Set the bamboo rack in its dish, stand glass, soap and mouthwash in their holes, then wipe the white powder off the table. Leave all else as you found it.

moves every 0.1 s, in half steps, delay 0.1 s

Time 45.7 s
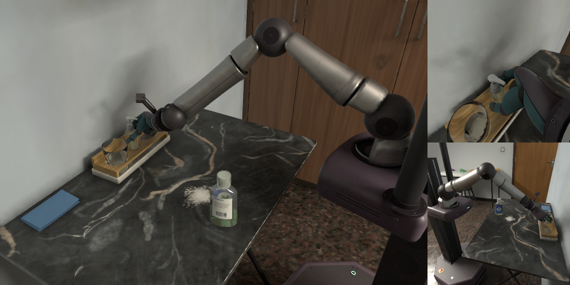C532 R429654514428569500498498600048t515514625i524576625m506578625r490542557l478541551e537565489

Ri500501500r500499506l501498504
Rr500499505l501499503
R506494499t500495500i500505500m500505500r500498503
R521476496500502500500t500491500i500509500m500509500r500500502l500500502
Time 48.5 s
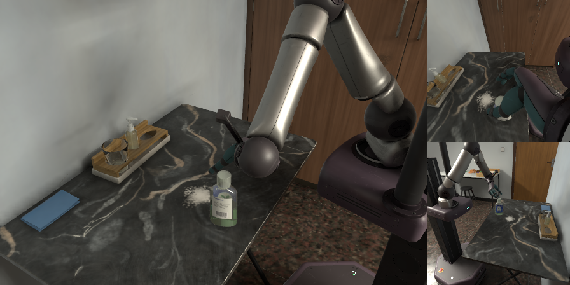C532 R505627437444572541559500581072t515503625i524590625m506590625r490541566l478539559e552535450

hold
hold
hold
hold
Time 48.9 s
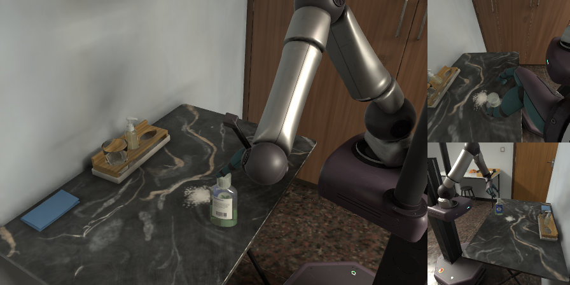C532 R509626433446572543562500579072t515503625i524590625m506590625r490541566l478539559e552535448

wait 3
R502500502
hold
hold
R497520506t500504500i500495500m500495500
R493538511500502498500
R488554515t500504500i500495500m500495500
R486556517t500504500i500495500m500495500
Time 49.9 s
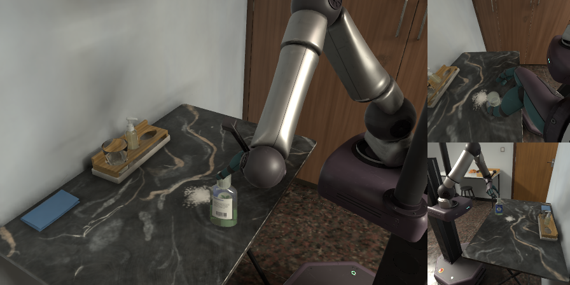C532 R508629434446573543562500578064t515506625i524585625m506586625r490541566l478539559e550537448

R486552515t500504500i500495500m500495500
R491542513t500504500i500495500m500495500
R493528509t500504500i500495500m500495500
Rt500504500i500495500m500495500
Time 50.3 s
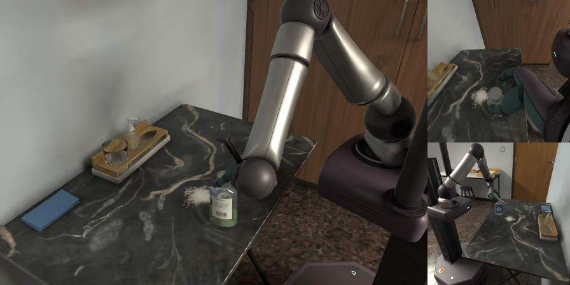C532 R506638436447573543562499578054t515511625i524579625m506580625r490541566l478539559e545541447

Rt500504500i500495500m500495500
Rt500504500i500495500m500495500
Rt500504500i500495500m500495500
Rt500505500i500495500m500495500
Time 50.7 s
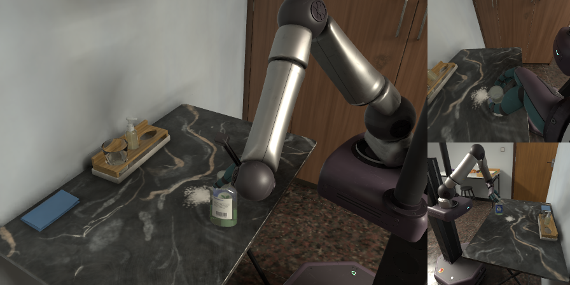C532 R505639437447573543562499578042t515516625i524573625m506573625r490541566l478539559e544542447

Rt500505500i500495500m500495500
Rt500505500i500495500m500495500
Rt500505500i500495500m500495500
Rt500501500i500495500m500499500
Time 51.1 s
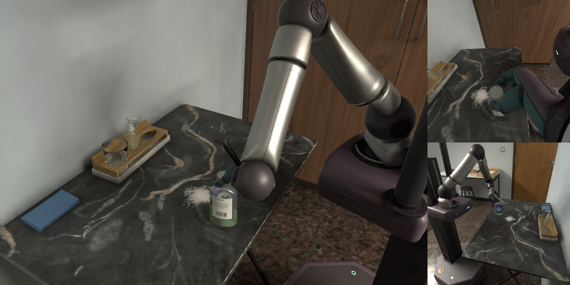C532 R505639436447573543562499578032t515520625i524567625m506568626r490541566l478539559e544542447

Rt500502500i500499500m500499500
Rt501511498i499497499m500495498r500500499l501501499
Rt501519496i499493498m500492497r500500497l501501498
Rt502524494i498490497m500489496l501500497
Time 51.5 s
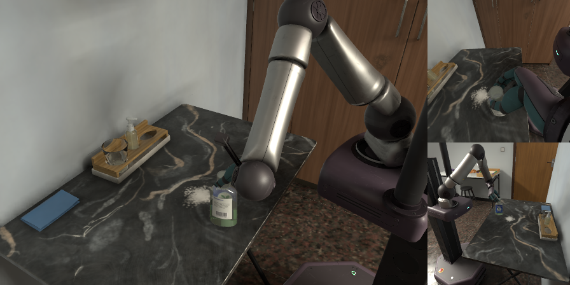C532 R505639436447573543562499578030t515521625i524566626m506567626r490541565l479539559e544542447

Rt502523494r500500497l501500497
Rt502523494i499488497m499487496r500500497
R502494502r500500497l500500498
R495474514498492502500r500500497l500500498
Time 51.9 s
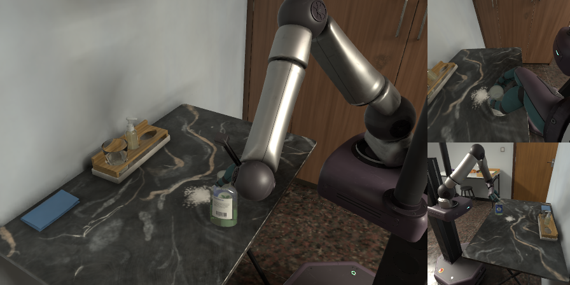C532 R505639437447573543562499578028t515522625i524565626m506566626r490540561l479539555e544542447

R485452531498484502500
R467438563498472504500i498490496m500488495r500501497l500501498
R450438591500464504500e572442568
R436450614500458504500
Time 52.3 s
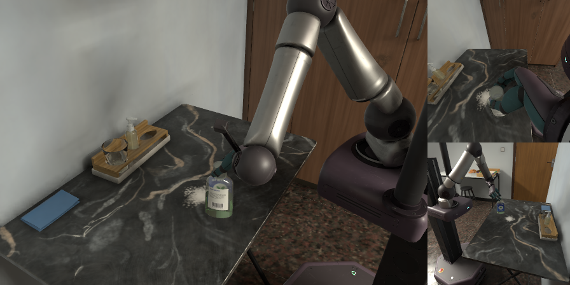C532 R502633442442573537555501584028t515522625i524564625m506566626r490541558l479540553e549538451

R429462625500454504500r499501498l500501499
R424472631499454506500
R424478633499454506500
R422482635499454506500
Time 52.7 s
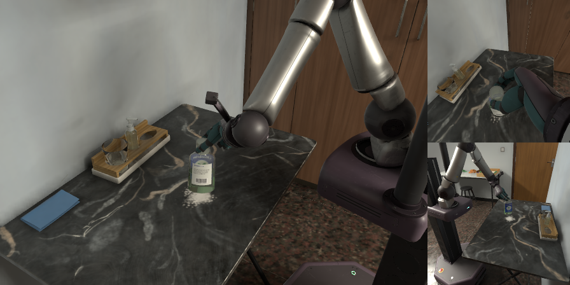C532 R490627460434572522534503594028t515522625i524564625m506566626r490542556l478541552e561530462

R422484635500452504500
R422484635498452504500
R422484635497452506500
R422484637497454506500
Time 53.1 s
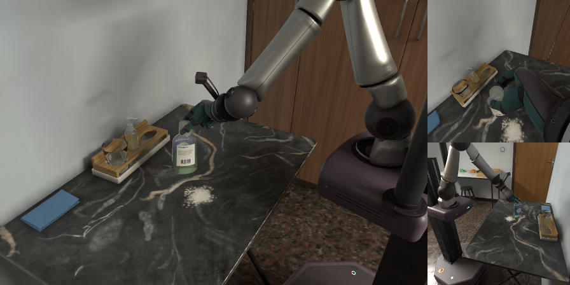C532 R476625480429570504509504599028t515522625i524564625m506566626r490542556l478541551e569527471

R422486637499454506500
R420486637499454506500
R420486637499452506500
R420486639497452506500
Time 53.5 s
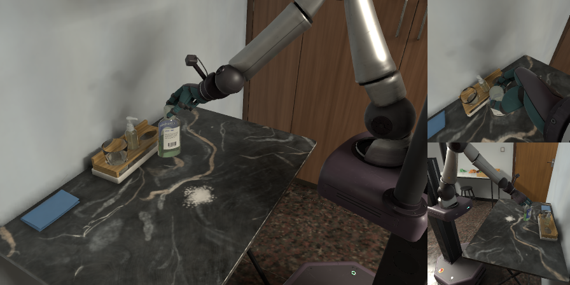C532 R463623500428568485484505599028t515522625i524564625m506566626r490542556l478541551e572529481

R422488639497454506500
R424490633497456506500
R427494625499458506500
R435500610500462504500e448572555
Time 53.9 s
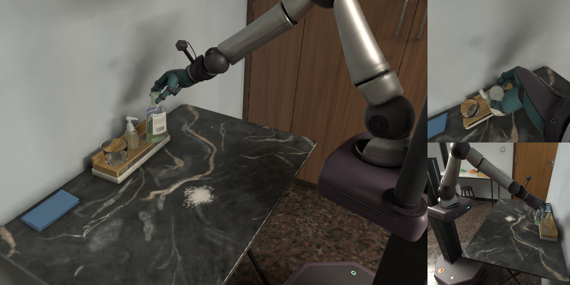C532 R451621520433566467460506591028t515522625i524564625m506566626r490542556l478541551e569536493

R444508595500466504500e447576549
R457520570498472504500e455572546
R471526547498478504500
R485522527
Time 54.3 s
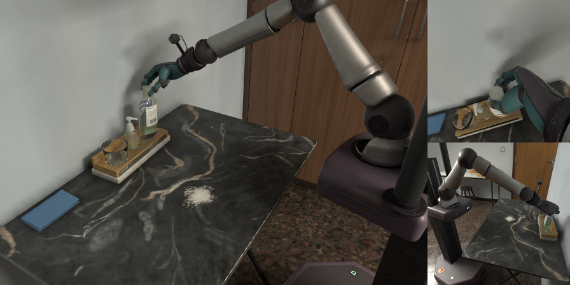C532 R442623534439565455444505583028t515522625i524564625m506566626r490542556l478541551e562547501

R495512514500492502500
hold
hold
hold
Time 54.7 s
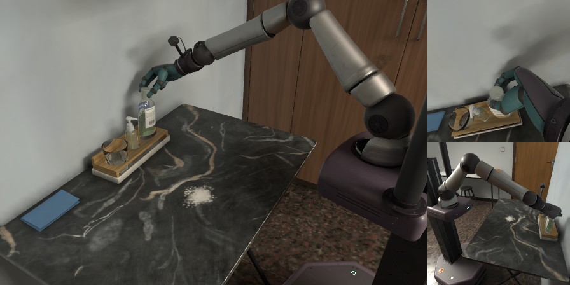C532 R441626537441565451440505580028t515522625i524564625m506566626r490542556l478541551e560552505

hold
hold
hold
hold
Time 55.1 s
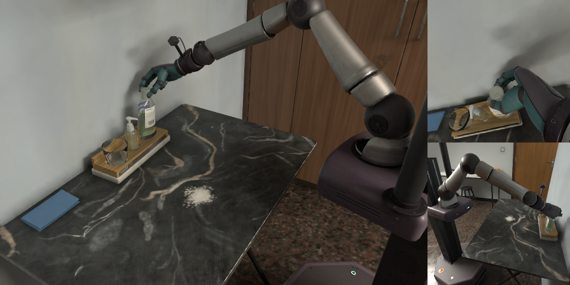C532 R441626537441565451440505580028t515522625i524564625m506566626r490542556l478541551e560552505

hold
hold
R502498498502498500500
R498498498504492496500
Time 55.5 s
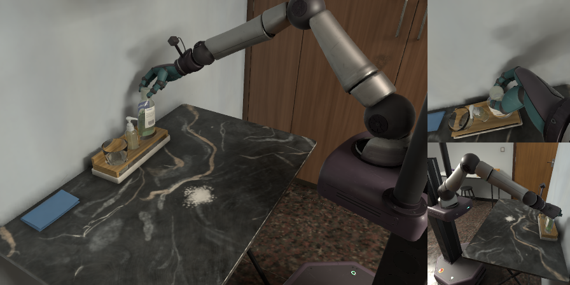C532 R441626537441565451440505580028t515522625i524564625m506566626r490542556l478541551e560552505

R498502498504490496500
R498506498
R500510498
R502512500
